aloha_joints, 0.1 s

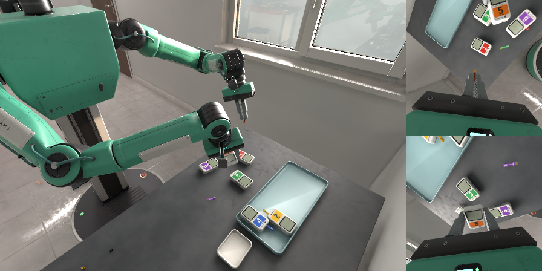R joints 61 -14 -59 59 -124 84 95, 608 255 97, 1 38 -93, -55 -77 -32, 44. L joints 13 62 -6 120 -122 91 -36, 523 437 140, 38 -1 -92, -84 -41 -34, 5. Torso joints 633. Camera 902 -140 589, -57 53 -63, 70 72 -2
[0.225, 1.080, -0.102, 2.101, -2.125, 1.580, -0.635, 0.05, 1.070, -0.251, -1.037, 1.037, -2.162, 1.464, 1.653, 0.40, 0.633]

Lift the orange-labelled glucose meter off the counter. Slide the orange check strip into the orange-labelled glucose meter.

[0.252, 1.067, -0.131, 2.099, -2.140, 1.586, -0.641, 0.00, 1.020, -0.305, -0.999, 1.016, -2.193, 1.327, 1.900, 0.27, 0.634]
